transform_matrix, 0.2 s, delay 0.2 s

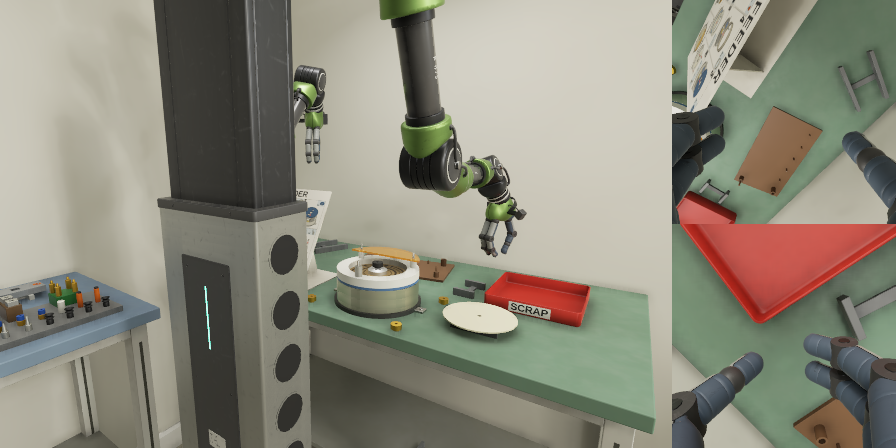R 607 -267 101, 0 0 -100, -88 48 0, 30, tips 0 -24 146, 12 23 147, -12 23 147. L 445 265 358, -1 0 -100, 86 52 -1, 88, tips 0 53 146, 12 -52 147, -12 -52 147. Base. Camera -558 -541 409, 79 57 -20, 59 -81 -1
right matrix: -0.482 -0.876 0.001 0.607 -0.876 0.482 -0.003 -0.267 0.002 -0.002 -1.000 0.101; gripper: 0.030; thumb: 0.000 -0.024 0.146; index: 0.012 0.023 0.147; middle: -0.012 0.023 0.147
left matrix: -0.518 0.855 -0.006 0.445 0.855 0.518 -0.004 0.265 -0.001 -0.007 -1.000 0.358; gripper: 0.088; thumb: 0.000 0.053 0.146; index: 0.012 -0.052 0.147; middle: -0.012 -0.052 0.147
base: 0.000 0.000 0.000

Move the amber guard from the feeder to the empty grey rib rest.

right matrix: -0.482 -0.876 0.001 0.607 -0.876 0.482 -0.002 -0.267 0.002 -0.002 -1.000 0.101; gripper: 0.031; index: 0.012 0.024 0.147
left matrix: -0.350 0.937 -0.007 0.419 0.937 0.350 -0.001 0.157 0.002 -0.007 -1.000 0.343; gripper: 0.089; thumb: 0.000 0.054 0.146; middle: -0.012 -0.052 0.146
